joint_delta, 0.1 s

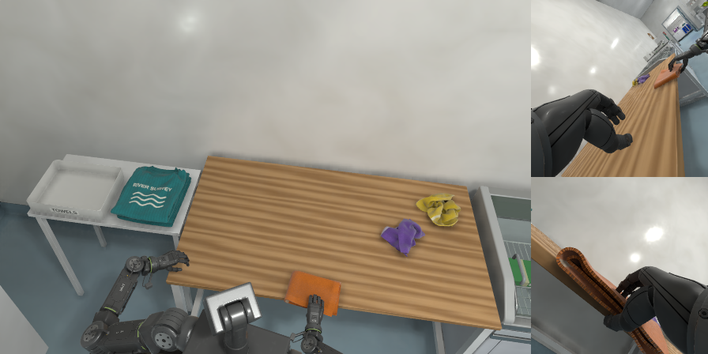R joints 30 46 -84 99 -69 -58 122, 512 -157 7, 77 14 -62, 61 11 79, 38, tips 13 14 105, 17 66 105, 3 64 106, -11 62 103, -23 60 92. L joints -24 54 21 99 -54 53 102, 436 366 125, 39 -42 -82, -56 60 -58, 24, tips 12 -21 104, 18 -58 105, 3 -58 105, -11 -58 102, -23 -60 92. Torso joints 739. Base. Camera -393 -199 1651, 67 19 -72, 31 -95 3

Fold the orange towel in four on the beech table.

R503501503504506503495491t500505500i500495500m500494500r500494500l500495500 Lt500500500i500500500m500500500r500501500l500500500 B500500500
